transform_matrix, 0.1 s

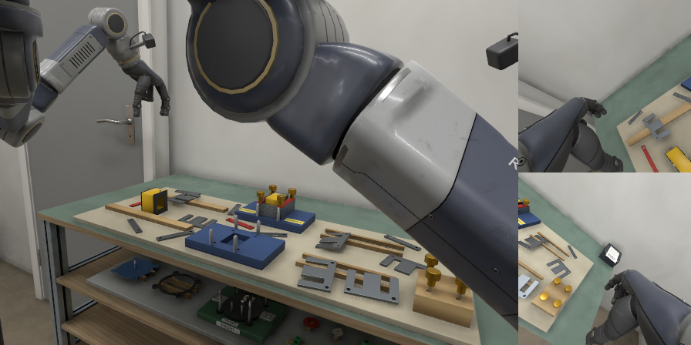R 380 -467 213, 0 0 -100, 100 2 0, 57, tips 15 -4 125, 15 92 126, 6 44 74, -10 40 66, -21 39 59. L 526 369 265, 0 0 -100, -100 0 0, 85, tips 15 4 124, 23 -95 125, 6 -97 125, -10 -41 67, -22 -39 60. Base. Camera -166 -335 329, 86 45 -23, 47 -88 4
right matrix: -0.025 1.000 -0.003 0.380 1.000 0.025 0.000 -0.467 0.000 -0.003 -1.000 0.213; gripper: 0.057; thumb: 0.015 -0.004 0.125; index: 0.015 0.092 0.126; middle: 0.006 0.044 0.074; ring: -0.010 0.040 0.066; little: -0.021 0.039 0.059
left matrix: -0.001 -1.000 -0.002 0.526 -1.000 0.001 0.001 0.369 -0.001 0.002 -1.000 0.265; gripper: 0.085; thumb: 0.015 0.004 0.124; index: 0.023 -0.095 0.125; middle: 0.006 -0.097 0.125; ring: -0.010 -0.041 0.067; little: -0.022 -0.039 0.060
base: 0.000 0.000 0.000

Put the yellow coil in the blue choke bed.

right matrix: -0.127 0.992 -0.004 0.401 0.992 0.127 0.000 -0.451 0.001 -0.004 -1.000 0.202; gripper: 0.049; thumb: 0.015 0.003 0.124; index: 0.015 0.090 0.126; little: -0.021 0.040 0.060
left matrix: 0.008 -1.000 -0.003 0.513 -1.000 -0.008 0.001 0.355 -0.001 0.003 -1.000 0.240; gripper: 0.079; thumb: 0.015 0.000 0.124; index: 0.024 -0.092 0.125; middle: 0.006 -0.095 0.125; little: -0.021 -0.040 0.060
